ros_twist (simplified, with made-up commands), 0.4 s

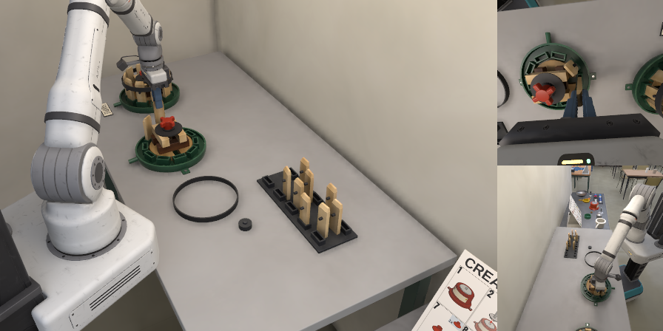R 554 316 135, -1 0 -100, 41 91 -1, 8. Base. Camera -313 -759 896, 62 51 -60, 62 -78 -2

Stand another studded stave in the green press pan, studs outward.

twist: {linear: {x: -0.002, y: 0.000, z: -0.029}, angular: {x: 0.01, y: 0.00, z: 0.00}}
gripper: {position: 0.000}
cmd_vel: {linear: {x: 0.000, y: 0.000}, angular: {z: 0.000}}
